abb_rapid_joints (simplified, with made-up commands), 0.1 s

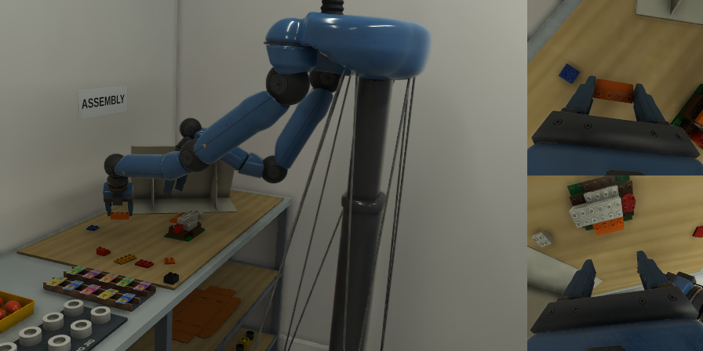R joints -19 19 100 0 -106 21, 556 -50 169, 23 8 -97, 2 100 9, 70. L joints -8 44 38 26 -66 120, 718 39 83, 24 -44 -87, -87 -49 0, 62. Torso joints 746. Base. Camera -324 1533 690, 32 -92 -25, -94 -34 6
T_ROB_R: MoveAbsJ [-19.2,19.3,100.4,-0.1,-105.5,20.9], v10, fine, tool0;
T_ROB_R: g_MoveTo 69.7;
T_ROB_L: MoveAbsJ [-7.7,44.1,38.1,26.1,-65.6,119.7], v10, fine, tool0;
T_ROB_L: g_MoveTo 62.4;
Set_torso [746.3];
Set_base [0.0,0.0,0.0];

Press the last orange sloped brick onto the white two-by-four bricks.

T_ROB_R: MoveAbsJ [-19.2,18.9,99.7,-0.1,-104.5,20.9], v200, fine, tool0;
T_ROB_L: MoveAbsJ [-7.7,44.9,35.5,26.6,-63.9,118.7], v200, fine, tool0;
T_ROB_L: g_MoveTo 52.5;
Set_torso [770.9];
